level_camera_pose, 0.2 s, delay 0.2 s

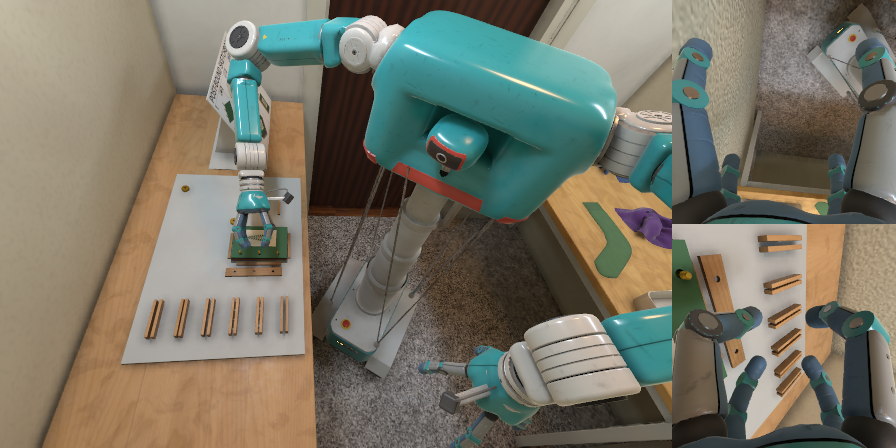R -110 672 427, 14 58 -80, -71 -51 -49, 50, tips 0 -32 123, 32 0 123, 0 32 123, -32 0 123. L 268 495 75, 0 100 0, -87 0 49, 126, tips 0 73 123, 73 0 123, 0 -73 123, -73 0 123. Base. Camera 793, 11 79 60, 99 -13 0
R473668357514558420429449451050t500500500i500500500m500500500r500500500 L567624269500600500413500549126t500500500i500500500m500500500r500500500 B500500500

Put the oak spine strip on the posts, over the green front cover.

R472671350513577438469443424050r499500500
